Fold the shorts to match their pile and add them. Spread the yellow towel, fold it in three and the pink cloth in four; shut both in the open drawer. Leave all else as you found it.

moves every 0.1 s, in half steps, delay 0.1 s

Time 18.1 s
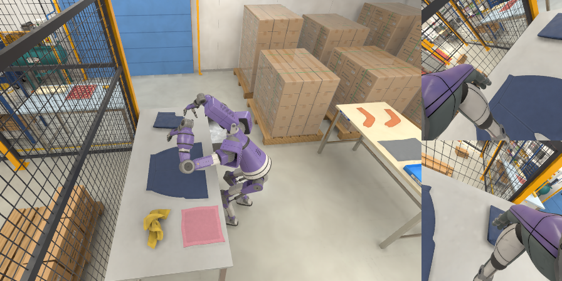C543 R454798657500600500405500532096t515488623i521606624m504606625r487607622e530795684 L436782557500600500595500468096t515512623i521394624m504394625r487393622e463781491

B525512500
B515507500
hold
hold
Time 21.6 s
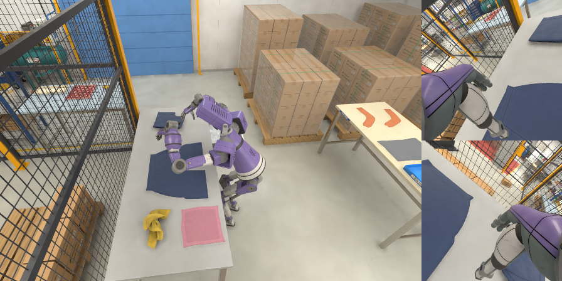C543 R454803651500600500403500474088t515497625i521601626m504600625r488598622e529798687 L414789566501600500586499449088t515502625i521399626m504400625r488402622e450781491

R517512490500466498500t500503500i500496500m500495500r500496500 L476518521502512502500t500497499i500504499m500505500r500504500
R517514490500468500500m500499500 L476518521500512500500t500497500i500501500m500501500
R517516490500468500500t500511501i500495501m500497500r500497500 L474520521500512500500t500488501i500506501m500503500r500503500
R517516490500468500500t500502500i500497500m500497500 L474520521500512500500t500498500i500501500m500501500r500502500
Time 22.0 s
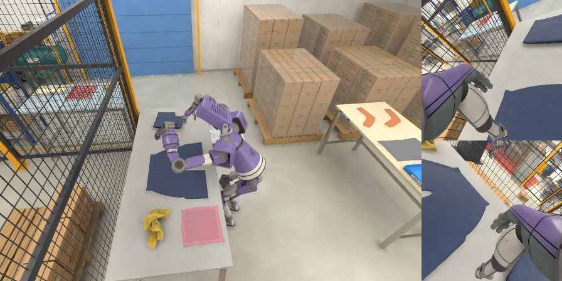C543 R457806648500600500413500451080t515500625i521596626m504595625r488594622e531800687 L409793570500600500581499441080t515500624i521405625m504405625r488406621e448784494

R519516490500468500500t500504500m500498500r500497500 L474522521500512500500t500492500i500505500m500503500r500503500
R519516490500466500500t500513500i500493500m500495500 L474522521500512502500t500502499i500499499
R517516490500468498500t500501500i500499500r500497500 L474522521500512502500t499500500i500504500m500505500r500503500
R517520490500468498500i500498499 L474526521500512500500t500496500i500502500m500502500
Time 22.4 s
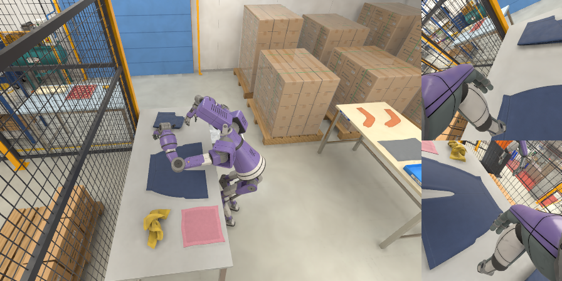C543 R461809646499600500428500431064t515511625i521589626m504591625r488591622e533803687 L403798575500600500575500434071t515494624i521408625m504408625r488409621e447786498

R519522490500466500500t500499499i500500499r500496500 L473528523502512500500t500499500i500502500m500502500r500502500
R519522490500466500500t500498499i500501499m500498500r500498500 L473530523502512500500t500499500r500503500
R519522488500468500500t500501499i500496500m500496500r500496500 L473530523500512502500t500493500i500505500m500504500r500504500
R519526488500468498500t500504500i500494500 L471534524500512502500t500499500i500502500m500502500r500502500
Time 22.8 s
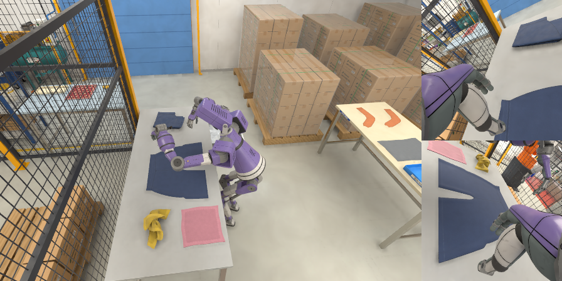C543 R465814644500600500448500415066t515508624i521589625m504588625r488588622e533805686 L397804580501600500568500427067t515492625i521411625m504410625r488412621e446789503

R519530488500468498500t500502500i500497500m500498500 L469538526500512500500t500499500i500505500m500505500r500504500
R521536487500468500500t500503500i500498500m500499500r500498500 L467544528500512500500t500498500i500502500m500501500
R522540485500468500500t500509499i500495500m500497499r500497500 L465552530500512502500t500490499i500505500m500503500r500503500
R522546485500474500500t500501500i500498500m500499500 L463562531500510502500t500499500i500502500m500503500
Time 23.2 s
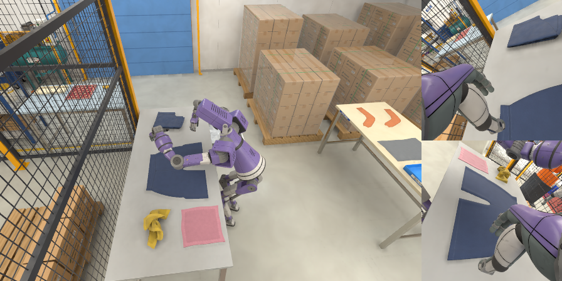C543 R470821641500600500470500405059t515511624i521584625m504585625r488585622e534809686 L390813586500600500561500421059t515488625i521416625m504414625r488416621e445792510

R520554485500480500500t500506500i500495500m500497500 L461570531500508500500t500494500i500506500m500504500e499516538
R517558488500488500500t500496500i500501500m500499500 L465574528t500505500i501500500m500502500
R513560490e528514501 L469576524i500499500
R513562492 L474578521
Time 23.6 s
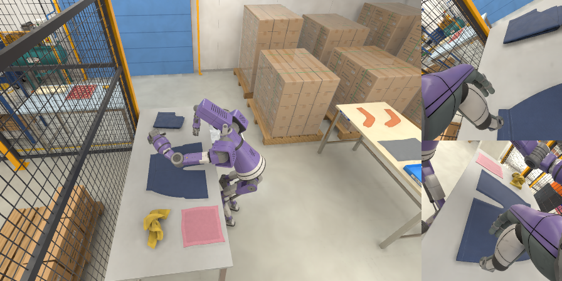C543 R474833638500600500483500402052t515514624i521581625m504582625r488583622e537813685 L382829593501600500557499418052t515485624i521419626m504417625r488417621e444796519

R511566493 L478580519i500499500
R507560493 L482574514
R505554495 L487566510
R504540498 L491548507
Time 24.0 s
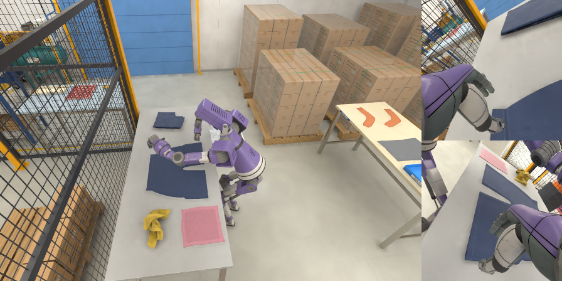C543 R476847636500600500483500402056t515511624i521582625m504582625r488583622e543817684 L378846596501600500557499418056t515489624i521418626m504417625r488417621e445802527

R502528498 L495534505
R500514500 L498518502
hold
hold
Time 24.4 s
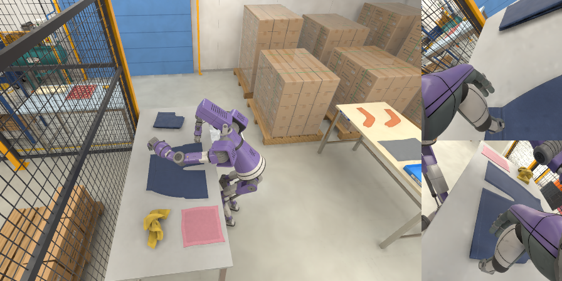C543 R476852636500600500483500402056t515511624i521582625m504582625r488583622e545819683 L377852597500600500557500418056t515489624i521418626m504417625r488417621e446805530

hold
R500500500
R500502498 L498502498
R498504498 L498504498
R498508498 L498506498
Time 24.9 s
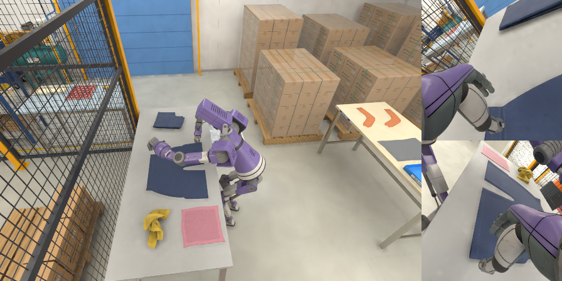C543 R476852636500600500482500402056t515511624i521582625m504582625r488583622e545819683 L377852597500600500557500418056t515489624i521418626m504417625r488417621e446805530

R498510496 L498510498
R500510496 L498512498
R500510496 L498510496
R500512498 L498510496
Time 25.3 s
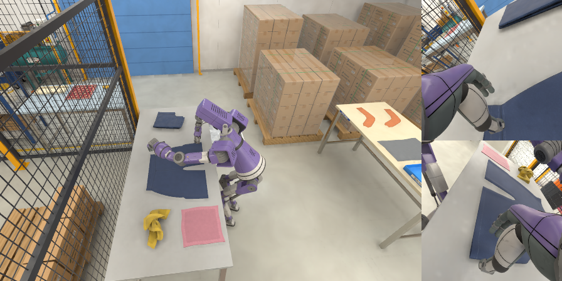C543 R476854635500600500482500402056t515511624i521582625m504582625r488583622e544820683 L376854596500600500557500418056t515489624i521418626m504417625r488417621e447806530

R498512498 L498510498
R498512498 L498510500
R500512498 L498510498
R500510498 L500512498
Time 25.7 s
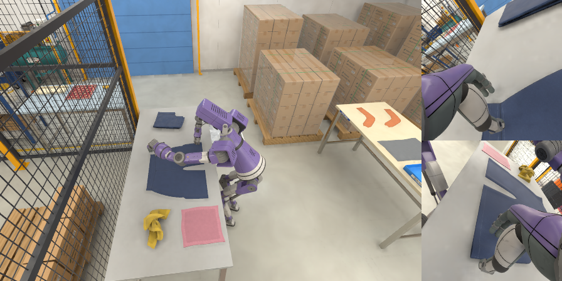C543 R475857635500600500482500402056t515511624i521582625m504582625r488583622e544821682 L376856596500600500557500418056t515489624i521418626m504417625r488417621e447806531

R500510500 L500512498
R500510500 L500512500
R500512500 L500512500
R500512500 L500512500
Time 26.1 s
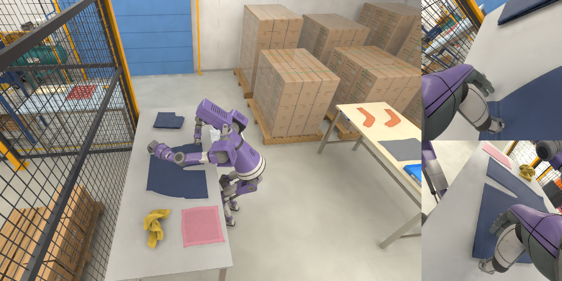C543 R475859635500600500482500402056t515511624i521582625m504582625r488583622e545822682 L376859596500600500557500418056t515489624i521418626m504417625r488417621e447807531

R500512500 L500512500
R500512500 L500512500
R500512500 L500510500
R500510500 L500510500
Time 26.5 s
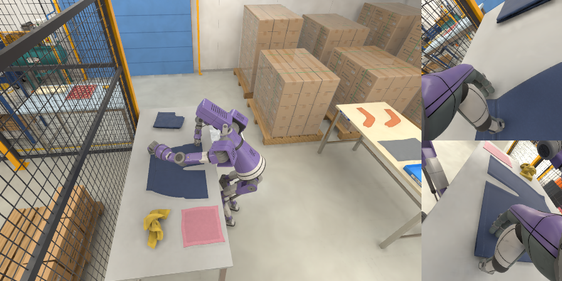C543 R475862635500600500482500402056t515511624i521582625m504582625r488583622e545822682 L376862596500600500557500418056t515489624i521418626m504417625r488417621e448808532

R500510500 L500510500
R500500500 L500500500
hold
Rm500500501
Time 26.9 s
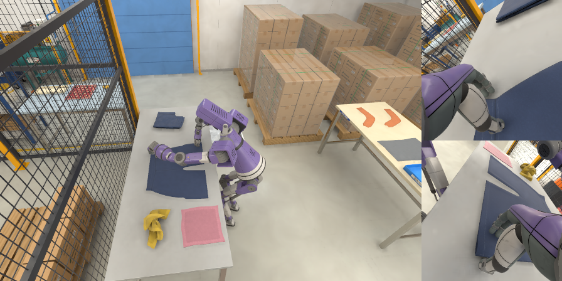C543 R475862635499600500482500402056t515511624i521582625m504582625r488583622e545823681 L376862596500600500557500418056t515489624i521418626m504417625r488417621e448809533

L500500500
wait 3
R500502500m499501500 L500502500t500500501
R500504500 L500504500
L500508500
R500506500
Rm500501501
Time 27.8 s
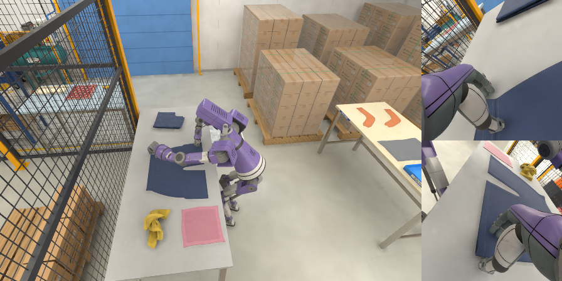C543 R476862635499600500482500402056t515511624i521582625m504582625r488583622e545823681 L376862596500600500557500418056t515489625i521418626m504417625r488417621e448809533

hold
Lt501500500
Rt500502501i501498501m500499501r500498500 Lt500499500i500502500m500502500r500502500
Rt500505500i500498500m500499500r500494500 Lt501496500r500506500
Rt500502500m500499500r500499500 Lt501486498i500508499m500504499r500506500
R500508502t500504500i500497500m500498500r500495500 Lt502476496i500513499m500507499r500505500
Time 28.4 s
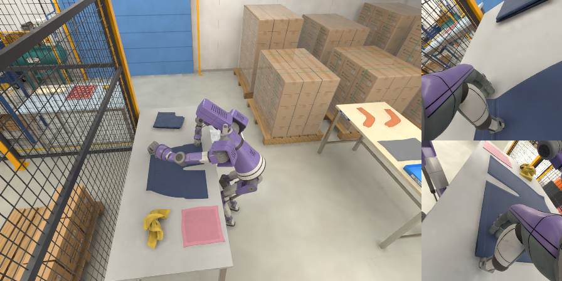C543 R476862634499600500482499402052t515514624i521581625m504581625r488579622e546823681 L376862596500600500557499418054t515488625i521420625m504419625r488420622e448809533

Rt500501500r500499500 Lt502473495i499514498m500508499r500504500
R500506502t500503500i500498500m500499500r500496500 L498508502t501480496i500511498m500508499r500507500
Rt500509499i500494500m500497500 Lt500493499i500505499m500507499r500509500
Rt500501500i500499500m500500501r499500500 L498506500t499502501m500505500r500509500
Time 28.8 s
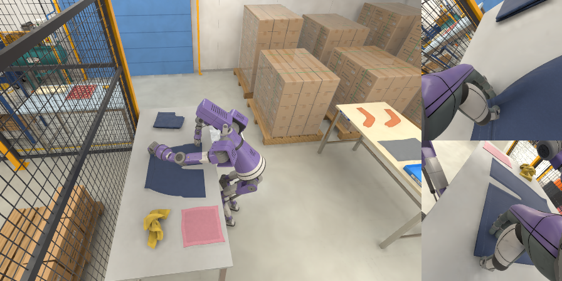C543 R476862634499600499482499402048t516517624i520580625m504580625r488577622e546823681 L376863596500600500557500418018t517464621i521435623m504428624r488427622e448809533

Rt500506499i500495500m500497500r500498500 Lt499505502i500499501m500503501
Rt499495500i501498500m500498500r500502500 L500508500t498506502r500504500
Lt498506502i500499501r500503500
Ri501498500 Lt498506502r500503500
